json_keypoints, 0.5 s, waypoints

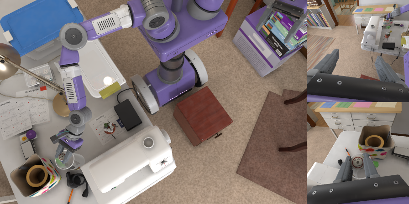R 303 -790 231, 33 -74 -59, -91 -40 0, 30. L 385 94 567, 36 -79 -49, -92 -23 -31, 94. Camera 573 -502 1272, -25 16 -95, 52 85 0
{"right": {"points": [263.6, -701.2, 301.5, 325.8, -779.9, 230.9, 279.7, -800.3, 231.1]}, "left": {"points": [341.7, 188.8, 625.3, 332.8, 80.7, 548.7, 437.8, 106.7, 584.4]}}

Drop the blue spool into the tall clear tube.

{"right": {"points": [267.6, -712.0, 283.3, 345.1, -783.1, 212.4, 270.1, -817.1, 212.3]}, "left": {"points": [341.7, 188.9, 625.3, 332.7, 80.7, 548.7, 437.8, 106.8, 584.4]}}
